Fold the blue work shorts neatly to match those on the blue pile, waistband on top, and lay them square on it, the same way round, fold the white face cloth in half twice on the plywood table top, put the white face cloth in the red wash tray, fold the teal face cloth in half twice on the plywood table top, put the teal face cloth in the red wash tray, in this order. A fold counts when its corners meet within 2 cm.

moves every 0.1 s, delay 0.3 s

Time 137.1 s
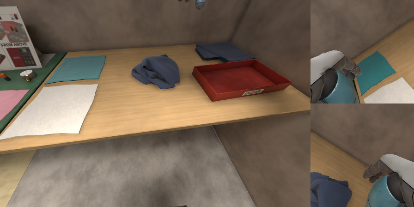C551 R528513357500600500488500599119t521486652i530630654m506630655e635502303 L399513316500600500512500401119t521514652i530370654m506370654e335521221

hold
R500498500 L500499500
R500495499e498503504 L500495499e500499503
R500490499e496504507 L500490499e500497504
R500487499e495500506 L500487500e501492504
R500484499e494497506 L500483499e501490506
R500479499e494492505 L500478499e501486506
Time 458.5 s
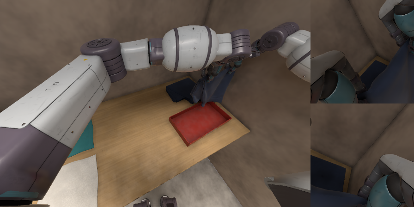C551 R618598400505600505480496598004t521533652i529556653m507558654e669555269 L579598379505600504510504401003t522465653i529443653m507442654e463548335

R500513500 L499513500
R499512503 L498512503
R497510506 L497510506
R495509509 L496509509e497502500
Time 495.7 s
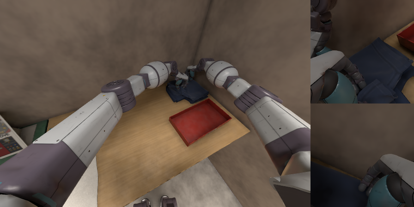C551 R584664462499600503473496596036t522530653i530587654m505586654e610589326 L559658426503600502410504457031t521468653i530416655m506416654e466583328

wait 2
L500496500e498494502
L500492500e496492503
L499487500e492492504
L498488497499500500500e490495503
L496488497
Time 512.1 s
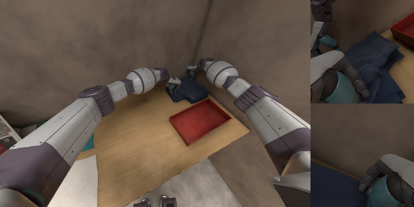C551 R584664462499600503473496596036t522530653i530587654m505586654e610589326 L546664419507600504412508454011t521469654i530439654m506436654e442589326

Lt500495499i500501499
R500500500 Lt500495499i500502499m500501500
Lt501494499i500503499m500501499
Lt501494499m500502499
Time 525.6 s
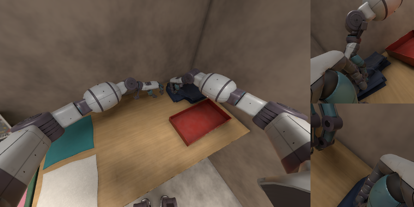C551 R543666422498600503441496581000t521537652i526556652m509554583e627597310 L510652397539591517417543464029t521467654i530417655m506417654e389602300

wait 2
R500501501
R500500501
R500498501
R500495501
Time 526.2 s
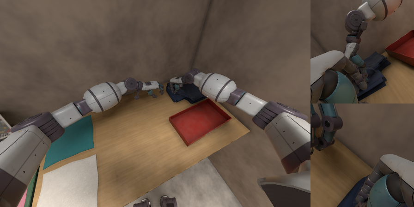C551 R543666421498600503441497581000t521538653i526557653m509556579e627597310 L510652397539590517417543464029t521467654i530417655m506417654e389602300

R500492500
R500490500
R500490500
R500490500
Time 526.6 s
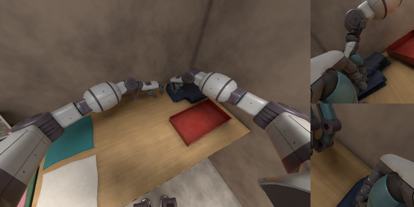C551 R543664421498600503441497581000t521538653i526557653m509556579e627596309 L510652397539591517417543464029t521467654i530417655m506417654e389602299

R500491500
R500492500500499500500
R500494500
R500496500
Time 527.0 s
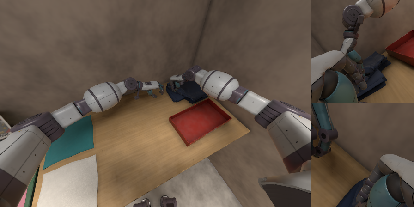C551 R543660421498600503441496581000t521538653i526557653m509556579e628595309 L510652397539591517417543464029t521467654i530417655m506417654e389602299

R500498500
hold
hold
L501501504501500498500
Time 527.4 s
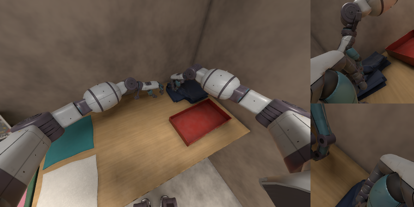C551 R543657422498600503440496580000t521539653i526557653m509556579e629594310 L510652397539591517417543464029t521467654i530417655m506417654e389602299

L502502508502500496500
L504505512502500494500
L506505516503500493500
L508506519504500491500
L508506521505500490500
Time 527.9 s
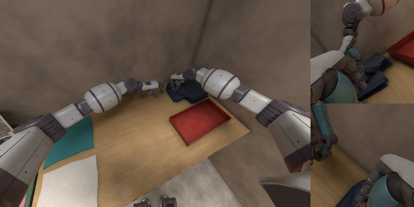C551 R543657422498600503440496580000t521539653i526557653m509556579e629594310 L511652399541589518418545465029t521467654i530417655m506417654e390604299

L508508522505500490500
L508507522505499490500
L508507520504499491500
L507506518504499492500
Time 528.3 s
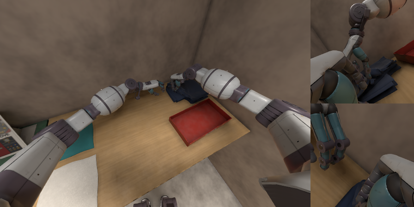C551 R543657422498600503440496580000t521539653i526557653m509556579e629594310 L515653407552582522424557467029t521467654i530417655m506417654e401615297

L505504515503499494500e524507503
L504504510502500495500e516504503
Le508502502
hold
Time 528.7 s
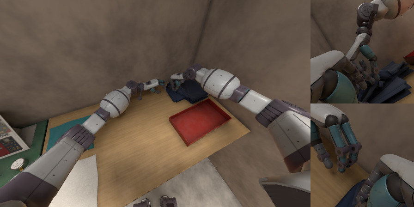C551 R543657422498600503440496580000t521539653i526557653m509556579e629594310 L518655416563573527433569471029t521467654i530417655m506417654e416624297

hold
hold
hold
hold
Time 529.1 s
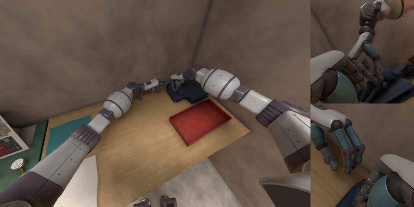C551 R543657421498600503440496580000t521539653i526557653m509556579e629593310 L520656418566569528436572473029t521467654i530417655m506417654e420625297

hold
R500499500499500501500
R500499500497500502500 L500500500
R501499501496500503500
